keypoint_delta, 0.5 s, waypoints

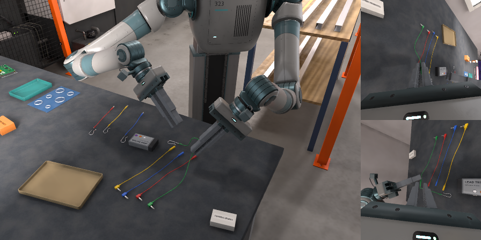R -13 545 768, 55 65 -52, -54 76 37, 15. L 50 605 707, -67 73 -11, -74 -66 15, 6. Camera 670, 0 57 82, 100 0 0

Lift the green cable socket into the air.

R519516489506498504509499507 L506503498478467497463466510
